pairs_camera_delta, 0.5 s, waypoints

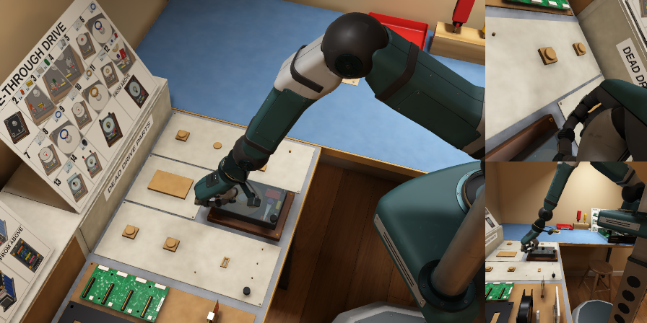R -55 101 1324, 19 46 87, -98 11 15, 2, tips 15 34 106, 19 58 107, 7 45 63. Base. Camera 1145, 0 -62 -79

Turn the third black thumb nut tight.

position x=+1 y=+0 z=+0 rotation rx=-6.1 ry=+7.3 rz=+10.3 grip=-2 thumb thumb_x=+5 thumb_y=+18 thumb_z=-12 index index_x=+4 index_y=-17 index_z=-10 middle middle_x=+0 middle_y=+0 middle_z=+0 | base forward=+0 left=+0 turn_left=+0.0
